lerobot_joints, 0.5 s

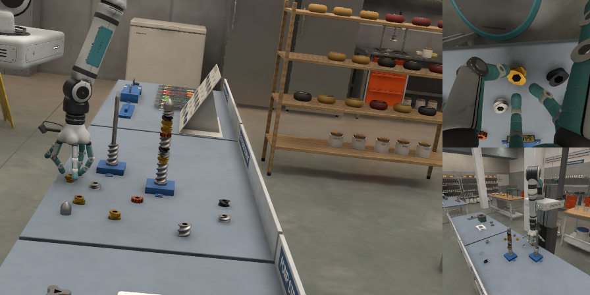R joints -43 63 137 0 -19 1, 231 159 40, 0 0 -100, 75 66 0, 42, tips 0 -28 145, 111 -36 130, 17 24 146, -17 24 145, -110 -36 132. Torso joints 893. Base. Camera 824 -1738 677, -7 97 -25, 99 10 13
{"j1.pos": -42.6, "j2.pos": 63.0, "j3.pos": 136.7, "j4.pos": 0.1, "j5.pos": -19.5, "j6.pos": 1.3, "grip.pos": 27, "thumb_x.pos": 0.0, "thumb_y.pos": -28.5, "thumb_z.pos": 145.4, "index_x.pos": 111.4, "index_y.pos": -36.3, "index_z.pos": 130.5, "middle_x.pos": 17.2, "middle_y.pos": 24.0, "middle_z.pos": 145.5, "ring_x.pos": -17.5, "ring_y.pos": 24.0, "ring_z.pos": 145.4, "little_x.pos": -110.1, "little_y.pos": -35.9, "little_z.pos": 131.7, "t1.pos": 892.8, "forward.pos": 0.0, "left.pos": 0.0, "turn_left.pos": 0.0}

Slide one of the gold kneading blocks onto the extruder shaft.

{"j1.pos": -42.6, "j2.pos": 67.0, "j3.pos": 133.8, "j4.pos": 0.1, "j5.pos": -20.7, "j6.pos": 2.0, "grip.pos": 22, "thumb_x.pos": 0.0, "thumb_y.pos": -24.8, "thumb_z.pos": 146.7, "index_x.pos": 112.8, "index_y.pos": -36.6, "index_z.pos": 129.9, "middle_x.pos": 14.8, "middle_y.pos": 20.4, "middle_z.pos": 146.8, "ring_x.pos": -16.1, "ring_y.pos": 21.4, "ring_z.pos": 146.9, "little_x.pos": -112.6, "little_y.pos": -36.9, "little_z.pos": 129.4, "t1.pos": 892.9, "forward.pos": 0.0, "left.pos": 0.1, "turn_left.pos": 0.0}
